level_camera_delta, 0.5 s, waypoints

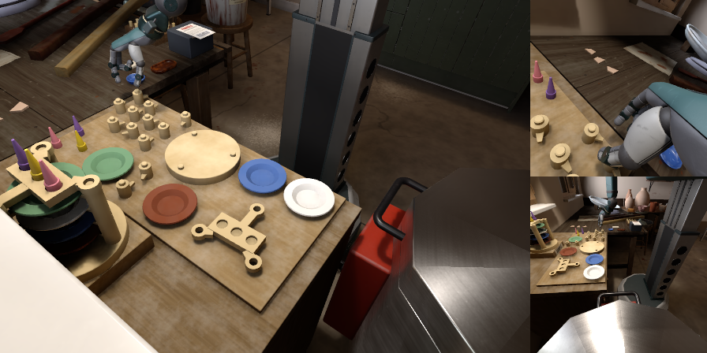R -339 481 842, -8 94 -33, -97 1 26, 24, tips 15 20 125, 15 74 125, 6 43 74. Camera 1294, 4 70 72, 100 -5 0

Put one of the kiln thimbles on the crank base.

R488507497500500501499t500500500i500500500m500500500
